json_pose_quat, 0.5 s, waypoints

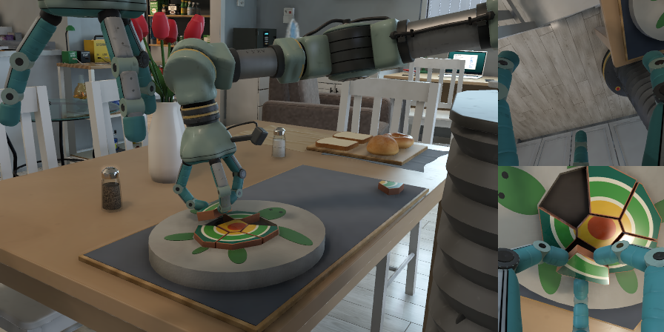R 564 -80 64, -20 -3 -98, 31 95 -9, 33, tips 0 -24 132, 22 11 132, -22 13 132. L 530 252 277, 0 0 -100, 0 -100 0, 142, tips 0 82 147, 71 -41 147, -71 -41 147. Base. Camera 204 643 360, 38 -89 -26, -92 -40 2
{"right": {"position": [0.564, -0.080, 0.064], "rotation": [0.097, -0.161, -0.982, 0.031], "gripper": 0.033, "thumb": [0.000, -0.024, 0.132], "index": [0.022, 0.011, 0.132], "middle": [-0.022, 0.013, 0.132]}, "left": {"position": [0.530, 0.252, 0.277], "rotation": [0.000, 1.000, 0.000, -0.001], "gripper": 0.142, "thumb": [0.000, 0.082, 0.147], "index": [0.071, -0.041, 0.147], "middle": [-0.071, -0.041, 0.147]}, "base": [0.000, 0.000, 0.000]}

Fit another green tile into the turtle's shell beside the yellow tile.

{"right": {"position": [0.563, -0.082, 0.060], "rotation": [0.101, -0.169, -0.980, 0.027], "gripper": 0.018, "thumb": [0.000, -0.021, 0.130], "index": [0.014, 0.009, 0.128], "middle": [-0.015, 0.010, 0.128]}}
